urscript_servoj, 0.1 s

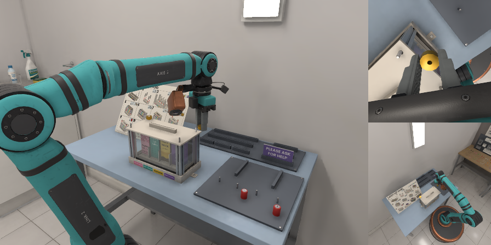R joints 23 -22 112 0 90 -164, 397 -145 1026, -1 -1 -100, -64 -77 1, 25. Base. Camera -402 -427 1377, 85 37 -37, 40 -92 -1
servoj([0.4028, -0.3884, 1.9632, -0.0086, 1.5678, -2.8541])
rq_move(196)
set_base([0.000, 0.000, 0.0000])

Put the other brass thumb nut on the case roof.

servoj([0.3116, -0.3556, 1.9083, 0.0034, 1.5918, -2.8660])
rq_move(254)
set_base([0.000, 0.000, -0.0001])
